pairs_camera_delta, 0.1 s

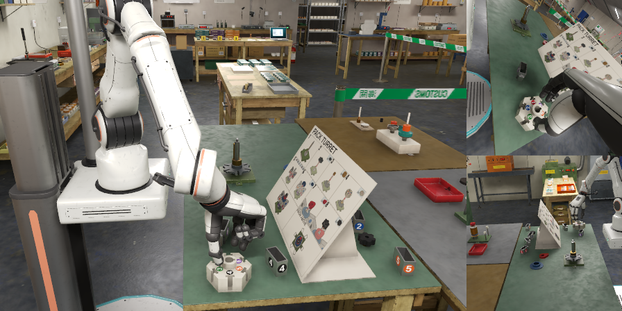R -9 219 886, -1 92 39, 59 -30 75, 56, tips 21 28 176, 34 105 178, 9 105 178, -14 57 93, -30 56 84. Base. Camera 1489, 1 -92 -38

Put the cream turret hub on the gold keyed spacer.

position x=+0 y=+2 z=+1 rotation rx=-0.2 ry=+0.2 rz=+0.1 grip=-2 thumb thumb_x=+0 thumb_y=+3 thumb_z=+0 index index_x=+0 index_y=-2 index_z=+0 middle middle_x=+0 middle_y=-2 middle_z=+0 ring ring_x=+0 ring_y=+1 ring_z=-1 little little_x=+0 little_y=+0 little_z=+0 | base forward=+0 left=+0 turn_left=+0.0
